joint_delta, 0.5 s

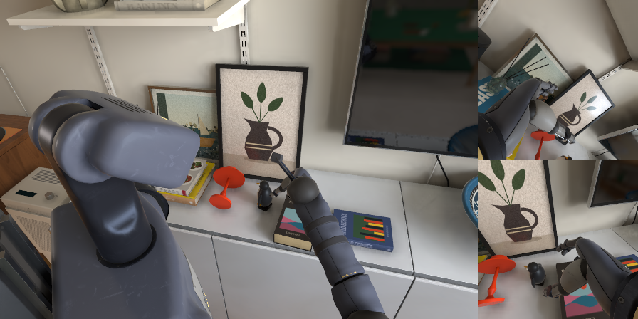R joints 60 -1 -70 88 -143 56 -102, 506 276 155, -18 62 -76, 95 31 2, 84, tips 15 -3 125, 24 96 125, 6 96 125, -10 40 66, -21 39 60. L joints -7 8 103 136 87 -82 55, 236 548 295, 95 -30 -2, -30 -95 2, 96, tips 15 12 123, 21 -106 124, 4 -106 125, -13 -107 122, -28 -104 102. Torso joints 526. Camera 101 -289 799, 33 72 -61, 88 -47 -7

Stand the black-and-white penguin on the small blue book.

R561458415431514474564499t500500500i500500500m500500500r500500500l499500500 L500499500499501500499500
